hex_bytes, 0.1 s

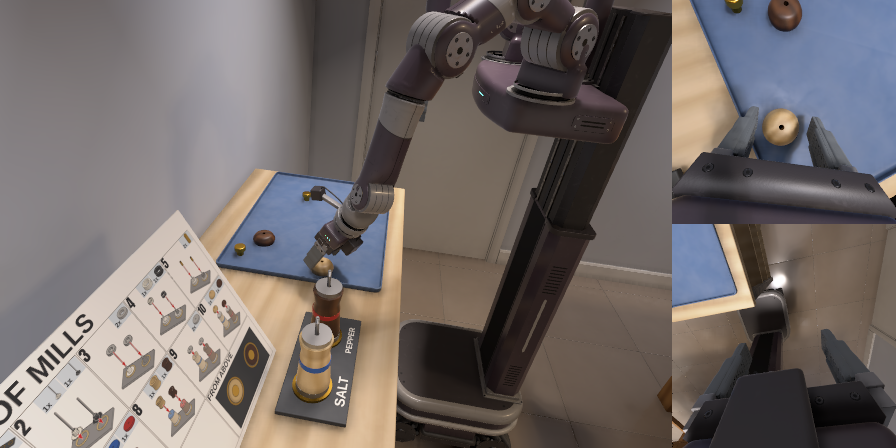R 287 367 1285, 0 100 0, 16 0 99, 94. L 11 547 758, -37 87 34, 67 0 75, 64. Base. Camera 1431, 4 52 85, 100 -8 0

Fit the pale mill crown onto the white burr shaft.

8027FB8008008008000007E7804832800800800512800800800
